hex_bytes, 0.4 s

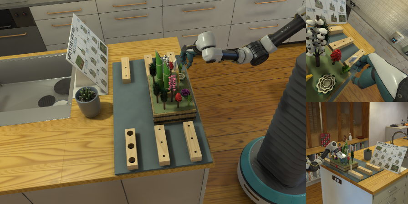R 119 921 1093, -10 99 -6, -45 1 89, 20, tips 15 29 124, 24 65 125, 6 65 125, -10 40 66, -21 39 60. Base. Camera 1054, -4 74 67, 100 6 0

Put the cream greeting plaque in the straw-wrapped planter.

7868537EC7AA8BB9A0C9C800800800800800800800800800800800800800800800800800800
